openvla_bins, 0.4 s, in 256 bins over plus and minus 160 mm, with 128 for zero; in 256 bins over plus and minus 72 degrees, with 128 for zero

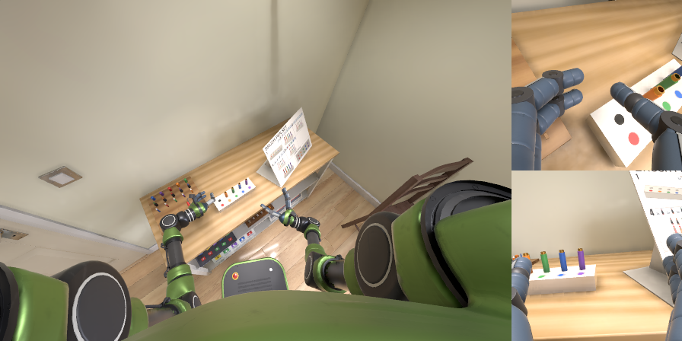R 97 146 896, -58 -79 20, 80 -50 33, 126, tips 0 -75 146, 12 74 147, -12 74 147. L -258 131 908, 15 -44 88, 98 -6 -20, 26, tips 0 22 145, 12 -21 147, -12 -21 147. Base. Camera 940, 0 -54 -84

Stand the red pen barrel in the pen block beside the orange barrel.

128 128 128 128 128 128 255 128 128 128 128 128 128 128 128 128 94 136 130 87 122 109 52 128 128 128 128 128 128 128 128 128 128 128 128
